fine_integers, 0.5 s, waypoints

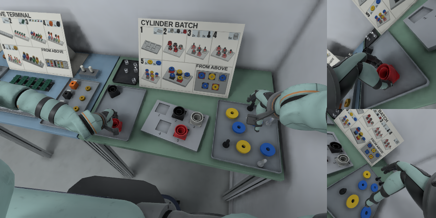R 369 -398 204, 0 0 -100, 100 0 0, 81, tips 13 -10 103, 20 89 104, 5 90 105. L 395 94 30, 0 0 -100, -100 -9 0, 42, tips 12 -11 105, 18 -66 105, 3 -65 105. Base. Camera 74 -198 661, 54 12 -83, 11 -99 -8
36922,-39779,20352,-22192,-22196,-12,8060,1265,-1034,10330,1992,8887,10433,531,8960,10529,39472,9402,2963,23168,-21169,30,4195,1246,-1094,10454,1775,-6585,10509,335,-6513,10471,0,0,0

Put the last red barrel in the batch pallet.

36950,-39775,20355,-22201,-22205,-9,8060,1258,-1031,10331,1999,8893,10430,487,8961,10529,40122,8234,4620,22902,-21543,-38,2623,1647,-5139,9046,1667,-3792,9708,423,-5011,10168,0,0,0
